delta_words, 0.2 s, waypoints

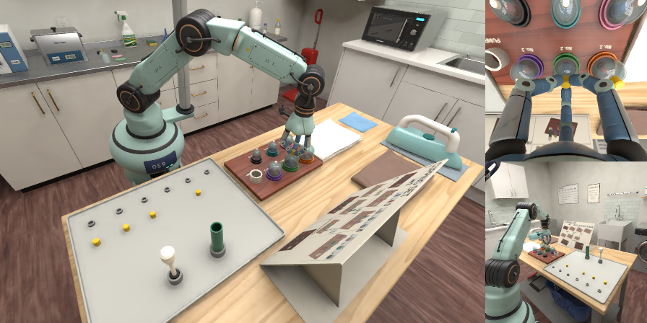R 200 490 643, -1 100 2, 99 1 12, 11, tips 0 -14 144, 12 7 145, -11 7 144. Base. Camera 588, 2 65 76, 100 -4 0

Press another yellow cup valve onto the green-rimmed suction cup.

R down 1 open 6t500496500i503502500m497502500
